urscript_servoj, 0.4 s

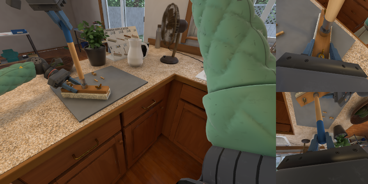R joints 137 28 -109 102 -80 100 -70, 739 -103 356, 36 -39 -85, 73 69 -1, 23. L joints 84 28 -80 86 -44 78 -73, 765 -71 60, -51 -64 -58, -78 62 0, 48. Torso joints 542. Base. Camera 137 -49 408, 68 -46 -57, -55 -83 1
servoj([2.3857, 0.4881, -1.9073, 1.7722, -1.3915, 1.7440, -1.2203]) # right
rq_move(201) # right
servoj([1.4636, 0.4854, -1.3965, 1.5076, -0.7747, 1.3632, -1.2818]) # left
rq_move(144) # left
set_torso([0.542])
set_base([0.000, 0.000, 0.0000])

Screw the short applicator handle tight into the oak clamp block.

servoj([2.4410, 0.3866, -2.0407, 1.6671, -1.2271, 1.8308, -0.8951]) # right
rq_move(253) # right
servoj([1.4640, 0.4849, -1.3979, 1.5080, -0.7752, 1.3621, -1.2786]) # left
rq_move(168) # left
set_base([0.000, 0.000, 0.0008])
